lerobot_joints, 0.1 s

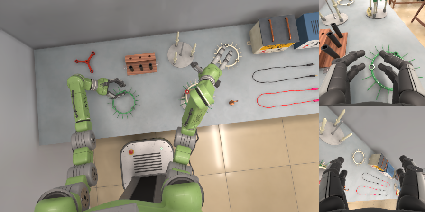R joints 20 4 51 100 38 -131 70, 562 -417 396, 66 -42 -62, 34 -57 75, 126, tips 18 -74 147, 18 74 147, -18 74 147, -18 -74 147. L joints 6 19 28 40 97 -126 33, 552 49 78, -14 -80 -59, -99 17 0, 32, tips 18 24 147, 18 -24 147, -18 -24 146, -18 24 146. Torso joints 738. Base. Camera 295 -164 1345, 11 1 -99, -12 -99 -2
{"right_j1.pos": 20.1, "right_j2.pos": 4.3, "right_j3.pos": 51.2, "right_j4.pos": 99.8, "right_j5.pos": 37.8, "right_j6.pos": -130.8, "right_j7.pos": 70.3, "right_grip.pos": 100, "right_thumb_x.pos": 18.4, "right_thumb_y.pos": -73.9, "right_thumb_z.pos": 146.7, "right_index_x.pos": 18.4, "right_index_y.pos": 73.7, "right_index_z.pos": 146.7, "right_middle_x.pos": -18.4, "right_middle_y.pos": 73.7, "right_middle_z.pos": 146.7, "right_ring_x.pos": -18.4, "right_ring_y.pos": -73.7, "right_ring_z.pos": 146.7, "left_j1.pos": 5.9, "left_j2.pos": 19.3, "left_j3.pos": 27.8, "left_j4.pos": 40.3, "left_j5.pos": 96.9, "left_j6.pos": -126.0, "left_j7.pos": 32.7, "left_grip.pos": 25, "left_thumb_x.pos": 18.4, "left_thumb_y.pos": 24.2, "left_thumb_z.pos": 147.0, "left_index_x.pos": 18.4, "left_index_y.pos": -23.8, "left_index_z.pos": 146.7, "left_middle_x.pos": -18.4, "left_middle_y.pos": -24.2, "left_middle_z.pos": 146.3, "left_ring_x.pos": -18.4, "left_ring_y.pos": 24.1, "left_ring_z.pos": 146.4, "t1.pos": 738.3, "forward.pos": 0.0, "left.pos": 0.0, "turn_left.pos": 0.0}

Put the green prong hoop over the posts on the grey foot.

{"right_j1.pos": 20.0, "right_j2.pos": 4.4, "right_j3.pos": 51.2, "right_j4.pos": 99.7, "right_j5.pos": 37.8, "right_j6.pos": -130.8, "right_j7.pos": 70.3, "right_grip.pos": 100, "right_thumb_x.pos": 18.4, "right_thumb_y.pos": -73.8, "right_thumb_z.pos": 146.7, "right_index_x.pos": 18.4, "right_index_y.pos": 73.6, "right_index_z.pos": 146.7, "right_middle_x.pos": -18.4, "right_middle_y.pos": 73.6, "right_middle_z.pos": 146.7, "right_ring_x.pos": -18.4, "right_ring_y.pos": -73.6, "right_ring_z.pos": 146.7, "left_j1.pos": 5.6, "left_j2.pos": 20.3, "left_j3.pos": 25.8, "left_j4.pos": 39.7, "left_j5.pos": 95.5, "left_j6.pos": -124.1, "left_j7.pos": 30.4, "left_grip.pos": 25, "left_thumb_x.pos": 18.4, "left_thumb_y.pos": 24.2, "left_thumb_z.pos": 147.0, "left_index_x.pos": 18.4, "left_index_y.pos": -23.9, "left_index_z.pos": 146.7, "left_middle_x.pos": -18.4, "left_middle_y.pos": -24.2, "left_middle_z.pos": 146.3, "left_ring_x.pos": -18.4, "left_ring_y.pos": 24.2, "left_ring_z.pos": 146.4, "t1.pos": 738.3, "forward.pos": -0.1, "left.pos": 0.2, "turn_left.pos": 0.0}
